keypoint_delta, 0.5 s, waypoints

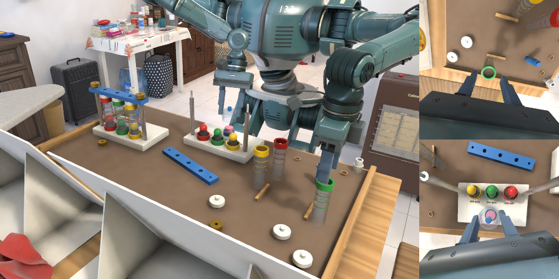R 60 412 927, -11 94 -33, -95 0 32, 44. L 237 376 562, -1 100 0, 55 0 83, 50. Base. Camera 526, 0 48 88, 100 0 0

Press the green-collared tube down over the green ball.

R500515500493500505511500498 L499520500498500498500499497 B500500500
